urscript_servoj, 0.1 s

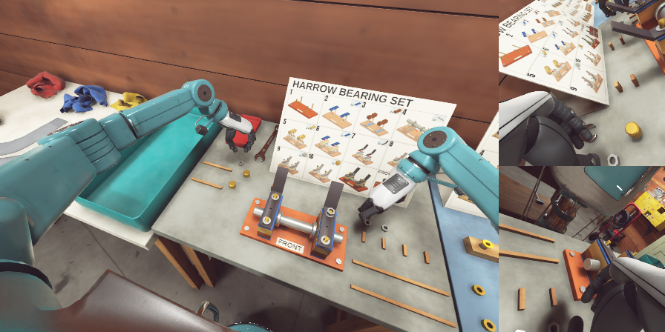R joints 68 20 -63 47 95 -100 -112, 497 -171 54, -1 1 -100, -72 70 2, 12, tips 18 28 106, 17 66 108, 6 44 74. L joints 64 38 -60 66 89 -60 -44, 586 236 77, 0 1 -100, -52 85 1, 18, tips 15 -30 124, 21 -63 126, 4 -63 126. Torso joints 351. Base. Camera 127 28 564, 61 24 -75, 36 -93 0
servoj([1.1910, 0.3412, -1.0922, 0.8150, 1.6529, -1.7378, -1.9551]) # right
rq_move(222) # right
set_thumb([0.018, 0.028, 0.106]) # right
set_index([0.017, 0.066, 0.108]) # right
set_middle([0.006, 0.044, 0.074]) # right
servoj([1.1218, 0.6686, -1.0419, 1.1447, 1.5537, -1.0555, -0.7761]) # left
rq_move(206) # left
set_thumb([0.015, -0.030, 0.124]) # left
set_index([0.021, -0.063, 0.126]) # left
set_middle([0.004, -0.063, 0.126]) # left
set_torso([0.351])
set_base([0.000, 0.000, 0.0000])

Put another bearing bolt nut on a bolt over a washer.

servoj([1.2139, 0.2880, -1.1200, 0.6804, 1.6181, -1.7576, -2.0958]) # right
set_index([0.018, 0.066, 0.108]) # right
servoj([1.1215, 0.6685, -1.0414, 1.1439, 1.5549, -1.0556, -0.7774]) # left
set_thumb([0.016, -0.030, 0.124]) # left
set_index([0.021, -0.063, 0.125]) # left
set_middle([0.004, -0.064, 0.125]) # left
